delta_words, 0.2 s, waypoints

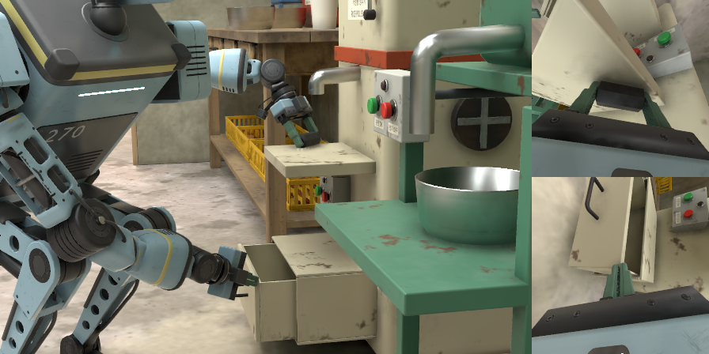R -44 595 1696, 56 44 71, 27 -90 34, 2. L 106 312 1999, 43 83 -35, 63 0 77, 72. Camera 827, 0 20 98, 100 2 0

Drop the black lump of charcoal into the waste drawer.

R left 1 down 8 tipnear 1 tipleft 1 open 3 L left 2 up 5 away 2 tipaway 0 close 10
